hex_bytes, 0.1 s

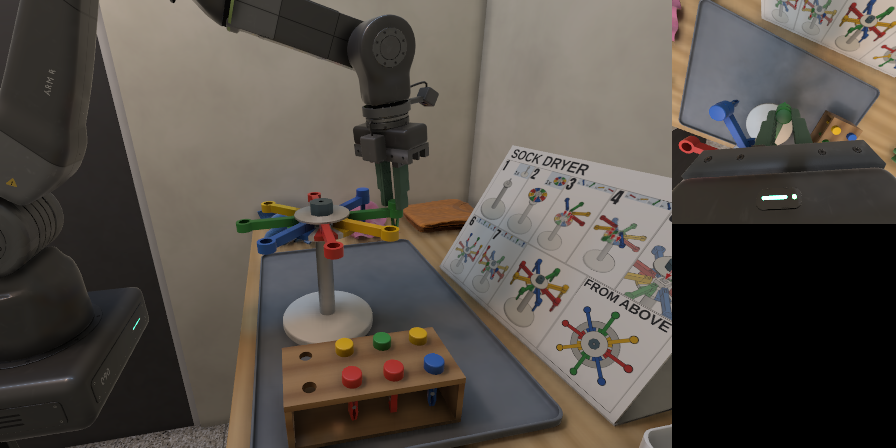R 88 177 560, 11 99 9, 64 0 -77, 21. Base. Camera 396, -1 36 93, 100 4 0

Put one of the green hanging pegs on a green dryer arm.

8008008007FF7F97FFA78800800800
